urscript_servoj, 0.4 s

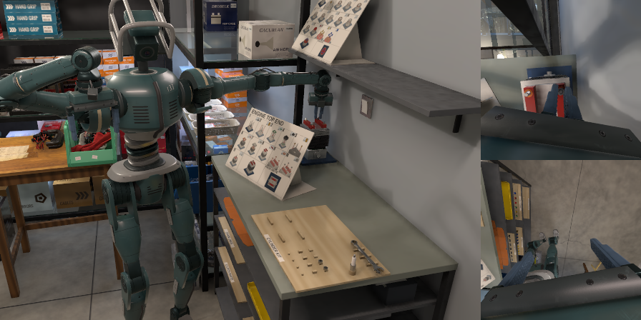R joints 135 63 -102 109 -61 110 -131, 360 -298 418, 0 0 -100, 0 -100 0, 110. L joints 80 94 -81 29 77 -87 79, 118 851 204, -21 16 -96, 60 80 0, 12. Torso joints 487. Base. Camera 1558 -643 842, -75 53 -40, 58 82 1
servoj([2.3609, 1.0996, -1.7742, 1.8967, -1.0583, 1.9282, -2.2867]) # right
rq_move(0) # right
servoj([1.3881, 1.6365, -1.4180, 0.5136, 1.3400, -1.5169, 1.3831]) # left
rq_move(226) # left
set_torso([0.487])
set_base([0.000, 0.000, 0.0000])

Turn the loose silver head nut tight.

servoj([2.3613, 1.0986, -1.7739, 1.8967, -1.0576, 1.9283, -2.2857]) # right
servoj([1.4660, 1.8203, -1.5212, 0.8029, 1.4167, -1.3812, 0.9247]) # left
rq_move(233) # left
set_base([0.000, 0.000, 0.0002])
